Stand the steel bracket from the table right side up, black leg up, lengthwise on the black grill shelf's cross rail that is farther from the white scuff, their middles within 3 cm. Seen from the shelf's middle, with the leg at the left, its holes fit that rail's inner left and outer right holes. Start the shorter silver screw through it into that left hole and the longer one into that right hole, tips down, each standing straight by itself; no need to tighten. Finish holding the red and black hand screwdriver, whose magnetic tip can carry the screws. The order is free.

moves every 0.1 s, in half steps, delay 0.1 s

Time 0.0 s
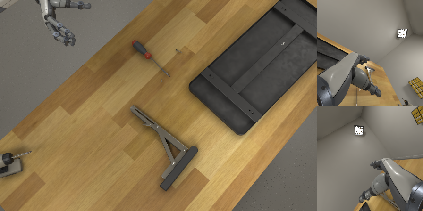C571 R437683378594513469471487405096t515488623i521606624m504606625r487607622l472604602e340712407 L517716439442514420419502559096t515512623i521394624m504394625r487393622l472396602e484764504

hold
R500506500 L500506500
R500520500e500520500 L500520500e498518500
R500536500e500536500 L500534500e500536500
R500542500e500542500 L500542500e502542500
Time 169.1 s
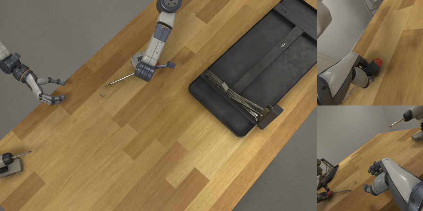C571 R393783367593537507508500400040t515519624i521574625m504575626r488575622l472577609e316727431 L478797396500600500518501402010t514467623i517440624m503444624r487445621l471444608e501730428

L502500502r499500500l501504499
hold
hold
Lr500499500l501503499
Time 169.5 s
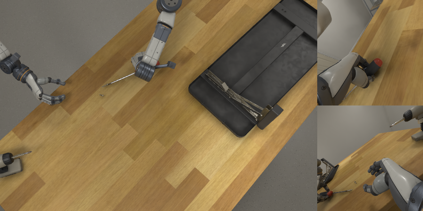C571 R393783367593537507508500400040t515519624i521574625m504575626r488575622l472577609e316727431 L478797396500600500518501402010t514467623i517440624m503443624r486444622l471443608e501730428

hold
Lt498468486r502502499l500503499
Lr502504498
hold
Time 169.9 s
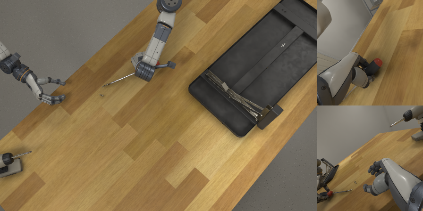C571 R393783367593537507508500400040t515519624i521574625m504575626r488575622l472577609e316727431 L478797396500600500518501402010t514467623i517440624m503443624r487444622l471443608e501730428

Rt500497501i500505502m500496498r500499500 Lt499468485r501505498
Rt500487501i498515502m500482487r500486494l501494499
Rt500477500i496523500m501470467r501470477l504475491
Rt500473498i495524497m502476458r502468457l507462469 Lr500503499l502503499
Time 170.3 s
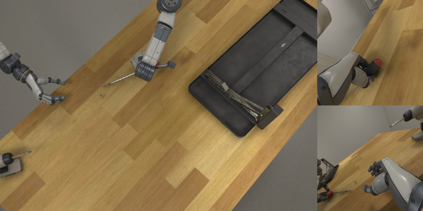C571 R393783367593537507508500400044t515515625i521581627m504568622r488571621l473575609e316727431 L478797396500600500518501402010t514467623i517441624m503444624r488445621l471444608e501730428

Rt500480497i496517496m502488464r503481454l505470456
Rt500490498i498508498m501498481r502495469l502489464
Rm500500492r500500487l500500481
Rr500501497l500500495
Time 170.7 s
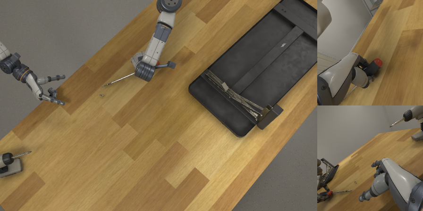C571 R393783367593537507508500400071t515489623i515605624m506544577r490540570l479538567e316727431 L478797396500600500518501402010t513467623i517441624m503444624r487445621l471443608e501730428

Rm500500499r500500498l501500497
Rr500500499
Rt500502501i500498501
R509496503497498509500t500511501i500489501 L502498500
R523490504493496521500t500512501i500488501 L504498501
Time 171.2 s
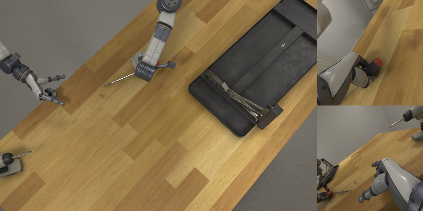C571 R393783367593537507508500400071t515488623i515605624m506544574r490540566l479539560e316727431 L478797396500600500518501402010t513467623i517441624m503444624r487445621l471443608e501730428

R532486507492494528500t500513501i500488499e498470486 L507498503
R536486508493492530500i500488489 L509500503
R536490508493492532500i500486483 L509500503
R536492510493492532500t500500497i501489485 L507500503
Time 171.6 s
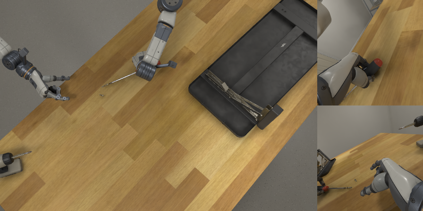C571 R399782368584554509512497401047t515504626i515588623m506544574r490540566l479539560e316722429 L479796396500600500518501402010t513467623i517441624m503444624r487445621l471443608e502729429

R536492510493492530500t500504493i501490492
R536492508491490530500t500509486i501490498
R536494508491490530500t500511484i501489500 Lt500468485m501508496r500502499l502504499
R536498508493492530500t501510488i501495500 L502498500
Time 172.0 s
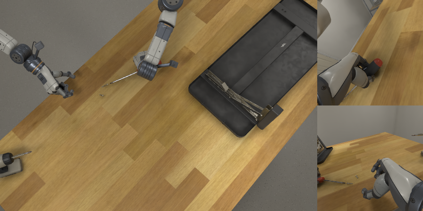C571 R406781371568572510520495402034t516509619i517572608m506544574r490540566l479539560e319720425 L480796397500600500518500402010t513467623i517441624m503444624r487445621l471443608e503729429

R538502510493492530500t501510494i500496500
R538506510493492532500t501511498i500498500
R540510510493492532500t501507499i500499499
R542512511491492530500t500504498i501492497m500500499r500500498l500501498
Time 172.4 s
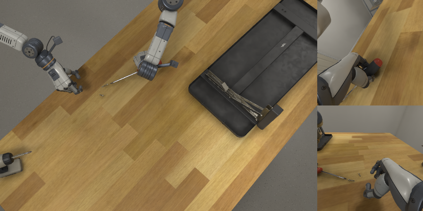C571 R414781373549587509527495404018t516522607i517566608m506544574r490540566l479539560e325717418 L480796397500600500518501402010t514467623i517441624m503444624r487445621l472444608e503729429

R545518513491492530500t501502500i500499500m500500501r499500500l500500499
R544522511493494530500t501502500m500500501 L498500500
R544524511493494530500t501502501i500502501m500500501r500500501l500500501
R544526511493492532500t500507498i501493497m500500498r500500499l500500499
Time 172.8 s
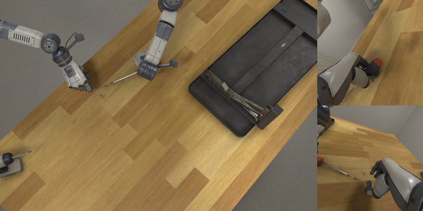C571 R423786375527596506534496406011t517527606i518563607m506544574r490540566l479539559e338718410 L480796397500600500518500402010t514467623i517441624m503444624r487445621l472444608e503729429

R544526511493492532500t500501500i500501500m500500499r501500500l500500501
R544526511491492530500
R532518509493494519500t500498501m500500501r500500501l500500501
R513508504497498509500
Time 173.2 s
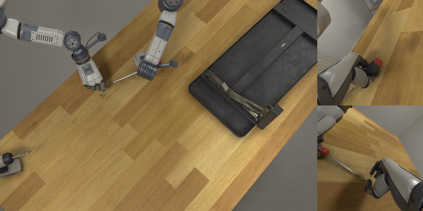C571 R432791377504600501540499408008t518530606i518563607m506544573r491540566l479539560e356718405 L480796397500600500518501402010t514467623i517441624m503444624r487445621l472444608e503729429

R500500500
Ri500499500
hold
hold
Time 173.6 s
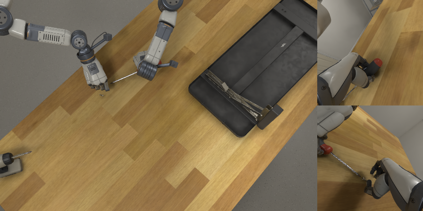C571 R433792378500600499541500409009t517529606i518564608m506543574r490540566l478539560e359718404 L480796397500600500518501402010t514467623i517441624m503444624r487445621l472444608e503729429

hold
R498520500t500501500i500499500
R496538501t500503499i500497499m500500498r500500498l501500498
R496538503t500501500i500499500m500500501r500500499l501500499 Lt501468486i503521491m501507497
R496530501t500504499i500497499m500500498r500500498l500500498
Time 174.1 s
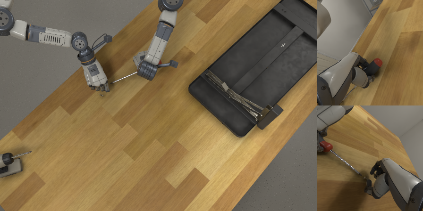C571 R433796378500600500541500409008t518530606i518563607m506543574r490540566l479539560e360721405 L480796397500600500518501402010t514467623i517441624m503444624r487445621l472444608e503729429

R498524500t500500501i500501501m500500501r500500501l500500501
R500516500
R500508500
Rt500499500
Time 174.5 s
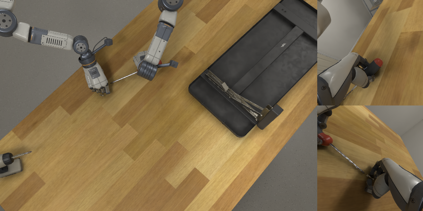C571 R432801378500600499541499409006t518532606i518562607m506543573r490540565l479539559e360724406 L480796397500600500518501402010t514467623i519441624m504444625r487445621l472443608e503729429

Rt500504500i500496501
hold
Ri500496500
Rt500502500i501495500
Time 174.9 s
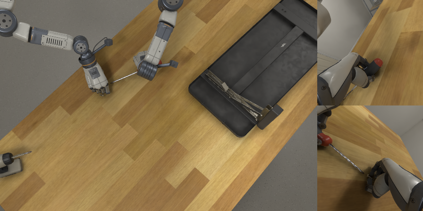C571 R432801377500600499541499409001t518535606i518559608m506543574r490540566l479539560e360724406 L480796397500600500518501402010t514467623i519441624m504444625r487445621l472443608e503729429

Rt500502500
Ri500496501
Rt500497500i500496500
Ri500496500
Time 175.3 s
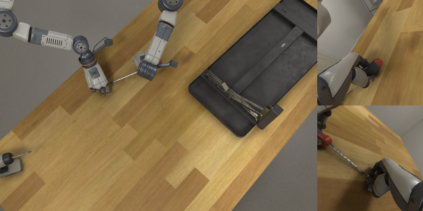C571 R432801377500600499541499409000t518537606i519555607m506543574r490540566l479539560e360724406 L480796397500600500518501402010t514467623i519441624m504444625r487445621l472443608e503729429

Rt500500499i500499500 Li501520492
Rt500504499i500499499m500500498r500501498l500500498
Ri500499499m500500497r500500497l501500497
Rt500504499i500498499m500500497 Li503522490
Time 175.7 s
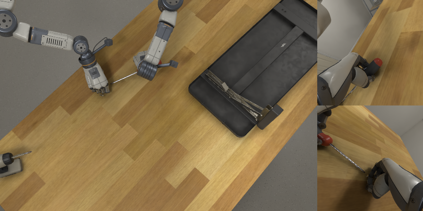C571 R432802378500600499541499409000t518537606i519553607m506543573r490540565l479539559e360724406 L480796397500600500518501402010t514467623i517440624m504443625r487445621l472444608e503729429

R500504502m500500497r500500497l501501497
Rm500500497r500500497
Rm500500497l500500498
Rm500500497r500500497l500500498
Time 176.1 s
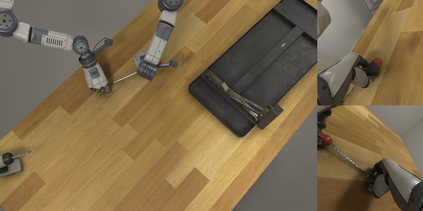C571 R432802377500600499541499409000t517538605i519553606m507543569r490540561l479540555e360724406 L480796397500600500518500402010t514467623i517441624m504444625r487445621l472444608e503729429

Rm500500497l500500498 L497500505500498500500
Rr500501498l500501498 L493502509500496502500
L492502511498494502500
Rm500501499r499501499l500501499 L491502510498494502500
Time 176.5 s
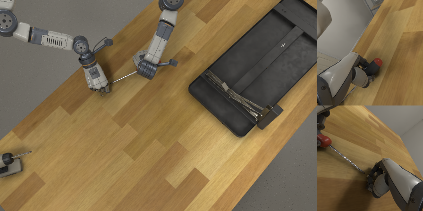C571 R432802377500600499541499409000t517538605i519553606m507544566r490541558l479540553e360724406 L479797398499600500520501402010t514467623i517441624m504444625r487445621l472444608e503730430

L493500507
L495500507500496502500
Rr500501499 L494500503
hold
